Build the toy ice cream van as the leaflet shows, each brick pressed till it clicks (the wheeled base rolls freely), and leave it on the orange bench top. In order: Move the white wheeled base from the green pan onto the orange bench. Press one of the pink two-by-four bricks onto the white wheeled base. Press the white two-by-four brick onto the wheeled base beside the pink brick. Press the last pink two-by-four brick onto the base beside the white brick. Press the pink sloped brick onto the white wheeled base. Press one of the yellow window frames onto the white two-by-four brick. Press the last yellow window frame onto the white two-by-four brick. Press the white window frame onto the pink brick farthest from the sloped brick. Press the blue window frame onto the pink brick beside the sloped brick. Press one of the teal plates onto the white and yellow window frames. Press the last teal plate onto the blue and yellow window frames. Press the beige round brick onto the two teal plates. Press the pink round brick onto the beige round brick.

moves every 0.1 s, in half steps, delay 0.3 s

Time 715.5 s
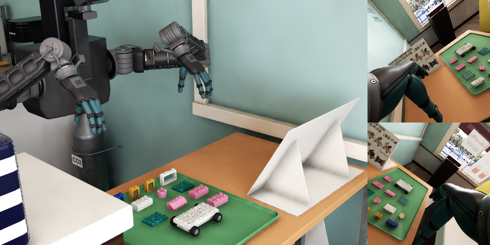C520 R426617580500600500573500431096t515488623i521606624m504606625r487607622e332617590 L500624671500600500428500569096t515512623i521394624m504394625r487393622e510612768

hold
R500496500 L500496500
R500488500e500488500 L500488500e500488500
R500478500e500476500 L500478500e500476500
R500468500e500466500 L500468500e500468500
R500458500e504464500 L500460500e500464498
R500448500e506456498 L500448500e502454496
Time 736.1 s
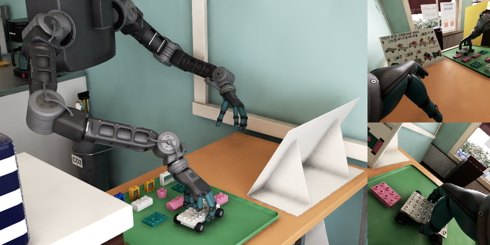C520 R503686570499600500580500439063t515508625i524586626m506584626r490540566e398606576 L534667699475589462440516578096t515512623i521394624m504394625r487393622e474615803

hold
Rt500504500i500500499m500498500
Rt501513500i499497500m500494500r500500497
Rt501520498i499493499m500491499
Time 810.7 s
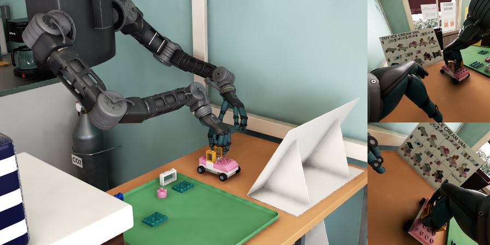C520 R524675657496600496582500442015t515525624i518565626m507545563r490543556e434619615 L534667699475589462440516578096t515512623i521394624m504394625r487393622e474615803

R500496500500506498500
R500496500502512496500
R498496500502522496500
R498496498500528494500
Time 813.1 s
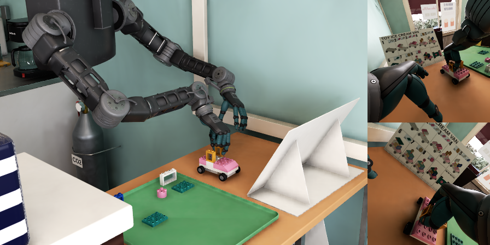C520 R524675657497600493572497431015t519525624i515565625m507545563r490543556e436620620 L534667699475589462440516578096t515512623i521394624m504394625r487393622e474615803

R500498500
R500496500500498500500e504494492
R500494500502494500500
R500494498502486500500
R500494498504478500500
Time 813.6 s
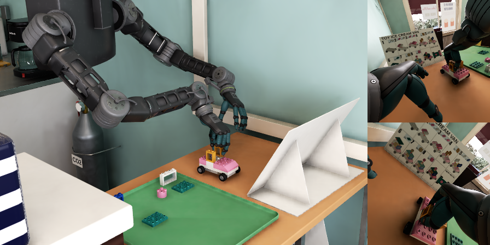C520 R524675657497600493572498431015t516525624i515565626m507545563r490543556e436620619 L534667699475589462440516578096t515512623i521394624m504394625r487393622e474615803

R500496498504478500500
R500496498504482500500
R500498500502488500500
hold
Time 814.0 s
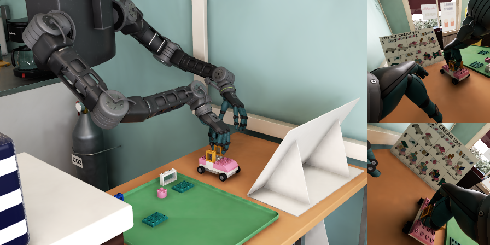C520 R523674657497600495580499440015t515525624i515565626m507545563r490543556e434619615 L534667699475589462440516578096t515512623i521394624m504394625r487393622e474615803

hold
R502502502502510498500
R502504502502518498500
R502506502500514500500
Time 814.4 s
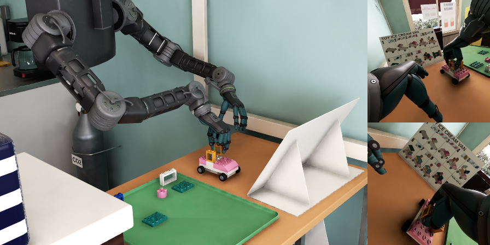C520 R523673657498600496584500445015t515525624i515565626m507545563r490543556e434619613 L534667699475589462440516578096t515512623i521394624m504394625r487393622e474615803

R500506502
R500506500
R500508500
hold
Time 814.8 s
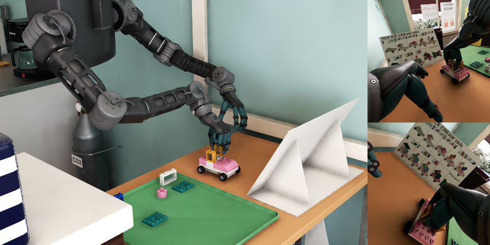C520 R524674657498600497579500438015t515525624i515565626m507545563r490543556e434620616 L534667699475589462440516578096t515512623i521394624m504394625r487393622e474615803

hold
hold
R500500500
R500498500
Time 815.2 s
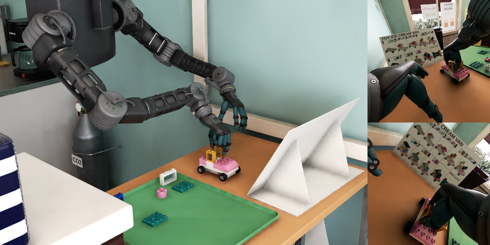C520 R524675657498600497579500438015t515525624i515565626m507545563r490543556e434620616 L534667699475589462440516578096t515512623i521394624m504394625r487393622e474615803

R500498500500504498500
R500500500500508498500
R500502500500508500500
R500502500
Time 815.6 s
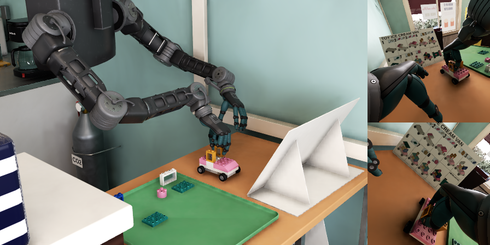C520 R524675657498600497578500438015t515525624i515565626m507545563r490543556e434620616 L534667699475589462440516578096t515512623i521394624m504394625r487393622e474615803

R500504500
R500506500
hold
hold
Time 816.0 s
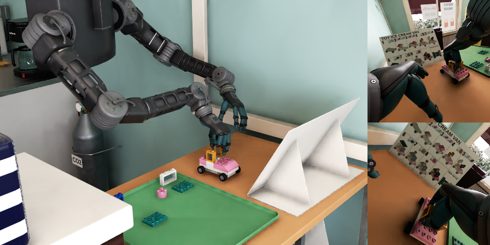C520 R524675657498600497576499435015t515525624i515565626m507545563r490543556e435620617 L534667699475589462440516578096t515512623i521394624m504394625r487393622e474615803

hold
R498510500
R498514500
R498514502
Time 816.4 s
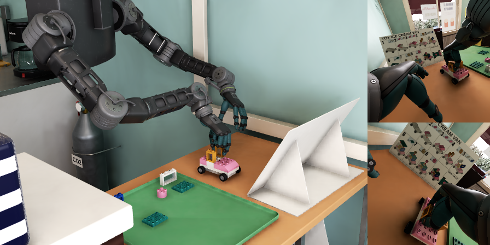C520 R524675657498600497576499435015t515525624i515565626m507545563r490543556e435620617 L534667699475589462440516578096t515512623i521394624m504394625r487393622e474615803

R498514502
hold
hold
R496510504
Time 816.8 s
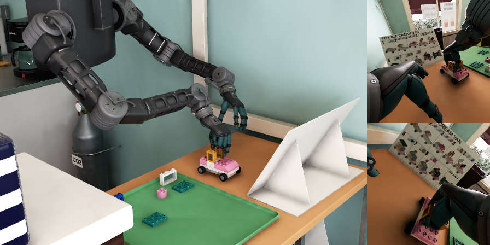C520 R524676657498600497576499435015t514525624i515565626m507545563r490543556e435620618 L534667699475589462440516578096t515512623i521394624m504394625r487393622e474615803

R496506502
R496502502
R498502502t502521494i504478492
Rt500507498i501492498
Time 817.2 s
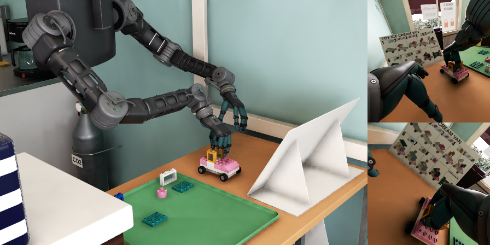C520 R524676657498600497576499435015t514525624i515565626m507545563r490543556e435620618 L534667699475589462440516578096t515512623i521394624m504394625r487393622e474615803

Rt500499500i500501500
Rt500497500i500503500
Rt500496500i500505500
Rt500490500i500511500m500499505r500498504
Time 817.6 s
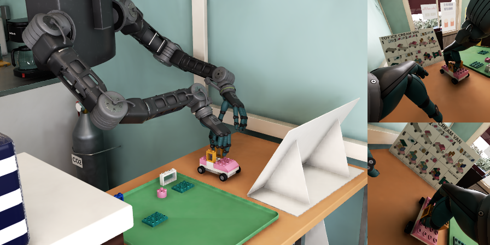C520 R524676657498600497576499435016t515524624i515566626m507545563r490543556e435621618 L534667699475589462440516578096t515512623i521394624m504394625r487393622e474615803

R500498500t501494500i500511499m500498507r500499505
Ri500509499m500498507r500499505
Rt500501500i500501500m500500506r500499506
Rm500501504r500499505
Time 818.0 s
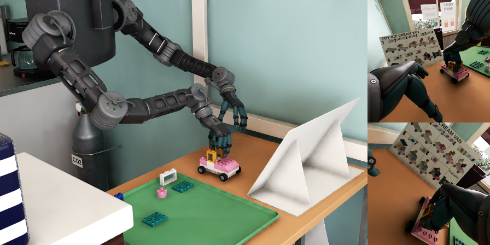C520 R524676657498600497576499435027t514517624i515575626m507544566r490541558e434621618 L534667699475589462440516578096t515512623i521394624m504394625r487393622e474615803

Ri500497500m500501503
hold
Ri500499500r500500501
hold
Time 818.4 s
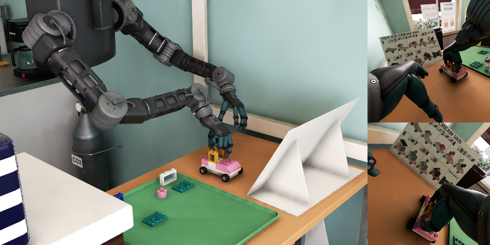C520 R524676657498600497576499435029t515517624i515578625m507543573r490540565e434621618 L534667699475589462440516578096t515512623i521394624m504394625r487393622e474615803

hold
R500488500
R498472500e504490488
R492450496e505486480
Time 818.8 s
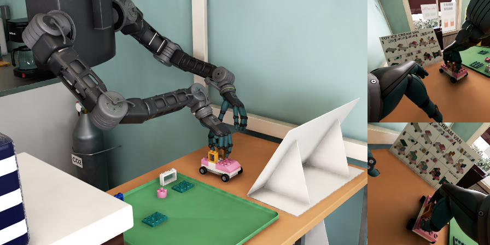C520 R524676657498600497576499435029t515517624i515577625m507543574r490540566e435621618 L534667699475589462440516578096t515512623i521394624m504394625r487393622e474615803

R486436491500496500500t500494500i500506500e499486472
R480448489500484500500t500485500i500515500
R475472487500472500500i500514500
R469490483500466500500
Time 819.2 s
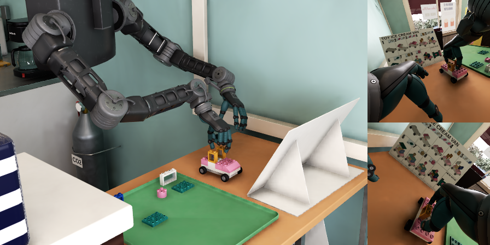C520 R523668657498600497576499435029t515517624i515577625m507543574r490540566e435618614 L534667699475589462440516578096t515512623i521394624m504394625r487393622e474615803

R463498480502464502500
R461500478502464502500
R461502478502464500500
R459504478500464500500e454482442
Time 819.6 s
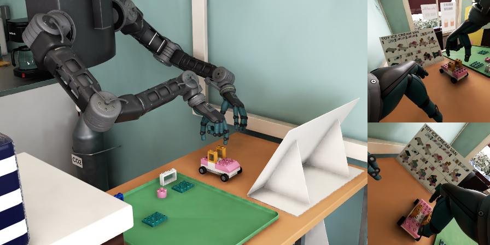C520 R517663654499600496588499452051t515502624i515592625m507543574r490540566e428617602 L534667699475589462440516578096t515512623i521394624m504394625r487393622e474615803

R459506480500464500500
R461508480502466500500
R463510480502466500500
R463514480502466502500
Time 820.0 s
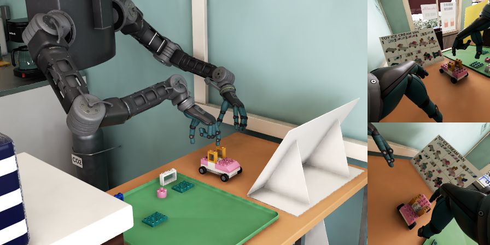C520 R508663649500600497597500477051t515502624i515592625m507543574r490540566e418614590 L534667699475589462440516578096t515512623i521394624m504394625r487393622e474615803

R463516480502466502500
R463518480502464500500
R463518480502464500500
R463518480502464500500
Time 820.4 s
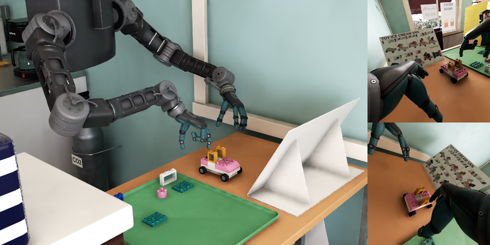C520 R500665645500600498600500503051t515502624i515592625m507543574r490540566e408610581 L534667699475589462440516578096t515512623i521394624m504394625r487393622e474615803

R463520480502464500500
R463520480502464502500e475464473
R463520480500464502500e479464475
R463518478500464500500e481464477
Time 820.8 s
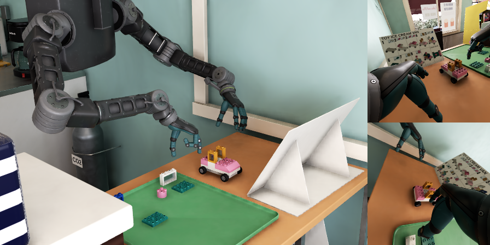C520 R492669641501600499596500529051t515502624i515592625m507543574r490540566e400604575 L534667699475589462440516578096t515512623i521394624m504394625r487393622e474615803

R463520480502464500500
R465518481502466500500
R469516483502470502500
R478510489500478502500
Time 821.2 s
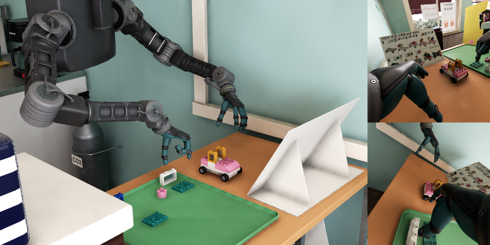C520 R484674636501600499584500554051t515502624i515592625m507543574r490540566e396596570 L534667699475589462440516578096t515512623i521394624m504394625r487393622e474615803

R488506494500486500500
R494504498
hold
hold
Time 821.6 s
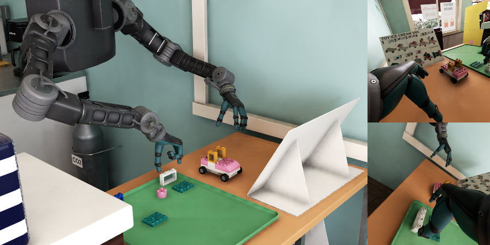C520 R479676633500600500572500569051t515502624i515592625m507543574r490540566e394593568 L534667699475589462440516578096t515512623i521394624m504394625r487393622e474615803

hold
R496510500
R494520498500498502500
R494534498
R498542500500498500500
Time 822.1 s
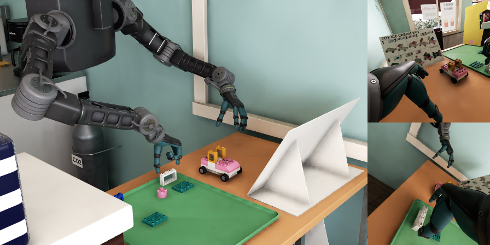C520 R478677633500600500571500570051t515502624i515592625m507543574r490540566e394593568 L534667699475589462440516578096t515512623i521394624m504394625r487393622e474615803

R498540500
R498528500
R500514500
hold
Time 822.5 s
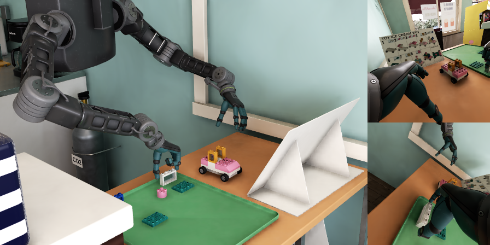C520 R477685633500600500570500571051t515502624i515592625m507543574r490540566e395596569 L534667699475589462440516578096t515512623i521394624m504394625r487393622e474615803

hold
hold
Rt500506500i500495500
hold
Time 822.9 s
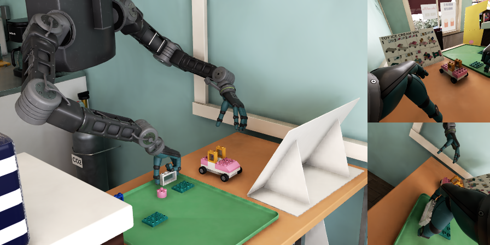C520 R477687633500600500570500571051t515502624i515592625m507543574r490540566e396597570 L534667699475589462440516578096t515512623i521394624m504394625r487393622e474615803

Rt500506500i500495500
Rt500505500i500495500
Rt500505500i500495500
Rt500505500i500495500
Rt501512500i501489500m500500499r500500499
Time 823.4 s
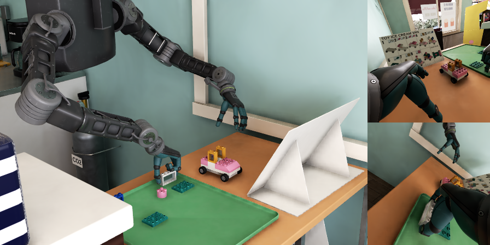C520 R477687633500600500570500571041t515508624i515586625m507543574r490540566e396597570 L534667699475589462440516578096t515512623i521394624m504394625r487393622e474615803

Rt502525497i502476497m500500497r500500497
Rt503535493i503465493
Rm500500497r500500497
Rt503535492i504464492m500500497r500500497
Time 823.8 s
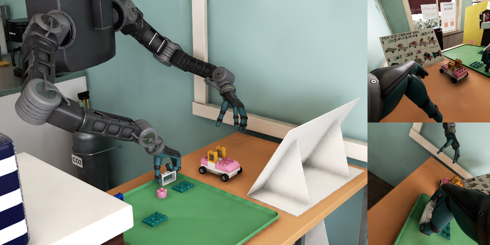C520 R477687633500600500570500571038t515511624i515584626m507544573r490540565e396597570 L534667699475589462440516578096t515512623i521394624m504394625r487393622e474615803

Rm500500497
R500494500m500500497r500500497
R500484500
R500464500m500500497r500501497
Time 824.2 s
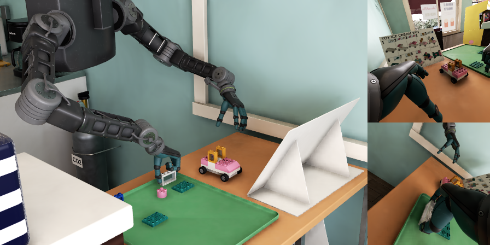C520 R477687633500600500570500571037t515512624i516584626m507544569r490540561e396597570 L534667699475589462440516578096t515512623i521394624m504394625r487393622e474615803

R502440502
R516428511m500500497r500501498
R537428524500498500500
R556434540500496500500e554490506
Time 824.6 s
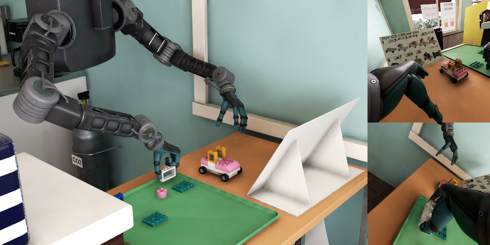C520 R477680633500600500570500571037t515512625i517584626m507544565r490541558e394594568 L534667699475589462440516578096t515512623i521394624m504394625r487393622e474615803

R570446549500496500500m500501499r500501499
R576460551500496500500
R578470553500496500500
R580476555500496500500
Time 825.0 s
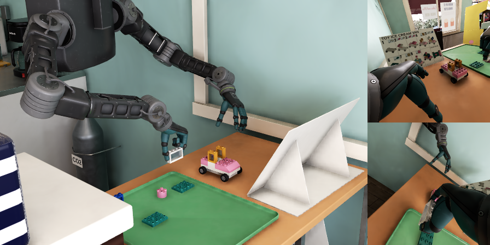C520 R488666640500600500569500573037t515512625i517584626m507544563r490542557e404592570 L534667699475589462440516578096t515512623i521394624m504394625r487393622e474615803

R580486555500496500500
R570500549500496500500
R555516536
R535532523500498498500t505535492r500501500
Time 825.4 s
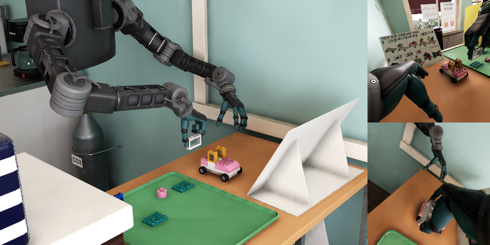C520 R505661652500600500566500575037t515512625i517584626m507545563r490542556e421595578 L534667699475589463440516578096t515512623i521394624m504394625r487393622e474615803

R516544511
R504544504e506512512
R500534500
R502522498
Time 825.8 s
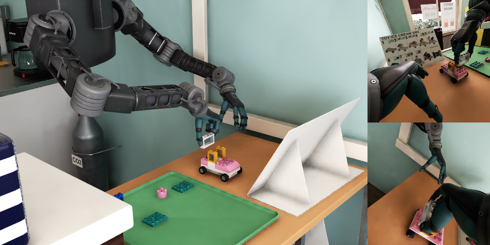C520 R513667658500600500565500576037t516512625i517584626m507545563r490543556e429598586 L534667699475589463440516578096t515512623i521394624m504394625r487393622e474615803

R500514500
hold
R500504500
hold
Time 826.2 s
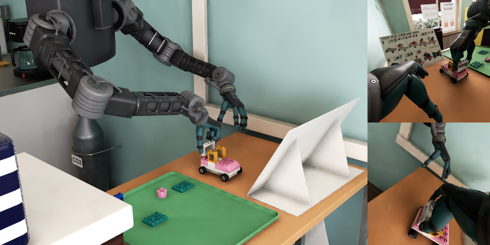C520 R513672658500600500565500576037t517512625i517584626m507545563r490543556e429600587 L534667699475589462440516578096t515512623i521394624m504394625r487393622e474615803

hold
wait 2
R500502500
R500506500498498500500
R500508502
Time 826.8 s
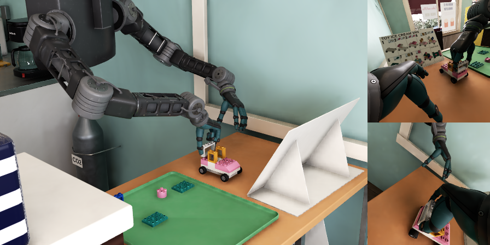C520 R513673658500600500565500576037t517512625i517584626m507545563r490543556e429600587 L534667699475589462440516578096t515512623i521394624m504394625r487393622e474615803

R500506502
R498506500
R500506498
hold
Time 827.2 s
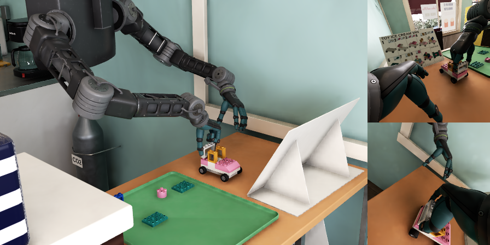C520 R513674658500600499565501576037t517512625i517584626m507545563r490543556e430601588 L534667699475589462440516578096t515512623i521394624m504394625r487393622e474615803

R500502500
hold
hold
hold
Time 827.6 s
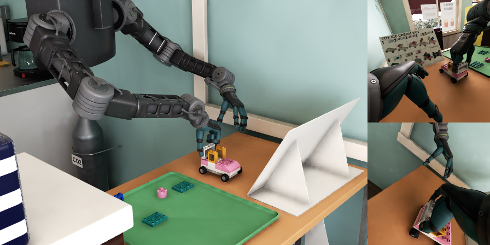C520 R513675658500600499565501576037t517512625i517584626m507545563r490543556e429601588 L534667699475589462440516578096t515512623i521394624m504394625r487393622e474615803

L500500494500504500500
L502500488502510498500
L505500476504518496500
L507502468506524496500
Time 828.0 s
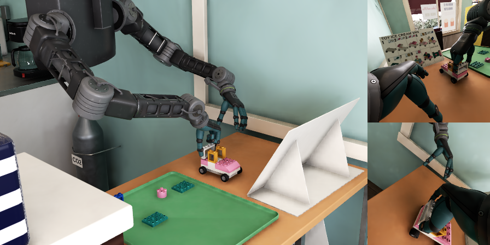C520 R513675658500600499565501576038t517512625i517583626m507545563r490543556e429601588 L534667699475589463440516579096t515512623i521394624m504394625r487393622e474615803

L510500460508530496500
L510500456508532494500
L510500452508534494500
L510502454508534494500
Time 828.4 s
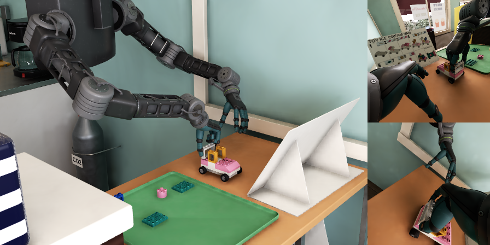C520 R513675658500600499565501576037t517512625i517583626m507545563r490543556e429601588 L536667693472592471455514588096t515512623i521394624m504394625r487393622e480617794

L510502454508534494500
Rt502535492 L508502454510534492500
L508500454508534492500
L508500454508534494500
